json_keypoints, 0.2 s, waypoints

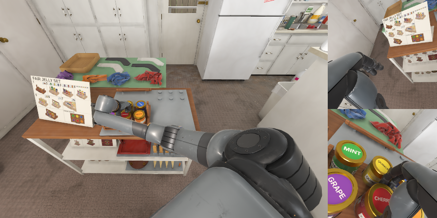R 676 -136 114, 1 -1 -100, 59 -81 1, 61, tips 10 8 123, 27 84 125, 6 87 124, -13 40 60. L 413 421 445, 0 0 -100, -100 0 0, 96, tips 17 13 122, 29 -106 123, 6 -107 125, -18 -107 121. Base. Head -35 46. Camera 113 -45 692, 57 -40 -72, -57 -82 0
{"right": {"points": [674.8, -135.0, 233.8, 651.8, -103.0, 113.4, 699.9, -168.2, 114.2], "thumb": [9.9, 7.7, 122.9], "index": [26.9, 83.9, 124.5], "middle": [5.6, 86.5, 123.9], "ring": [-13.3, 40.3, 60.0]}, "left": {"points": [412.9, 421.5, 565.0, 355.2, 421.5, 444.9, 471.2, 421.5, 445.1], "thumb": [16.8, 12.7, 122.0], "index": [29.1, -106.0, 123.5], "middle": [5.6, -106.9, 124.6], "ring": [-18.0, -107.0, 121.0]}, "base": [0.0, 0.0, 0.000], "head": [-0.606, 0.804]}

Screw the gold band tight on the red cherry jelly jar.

{"right": {"points": [675.0, -135.6, 226.1, 657.7, -108.7, 105.8, 693.0, -164.2, 106.3], "thumb": [17.6, 38.8, 118.3], "index": [26.0, 68.3, 122.7], "middle": [5.6, 68.7, 121.1], "ring": [-13.2, 40.8, 58.0]}, "left": {"points": [415.8, 421.0, 564.6, 357.7, 421.0, 444.6, 473.7, 421.0, 444.6]}, "head": [-0.605, 0.803]}
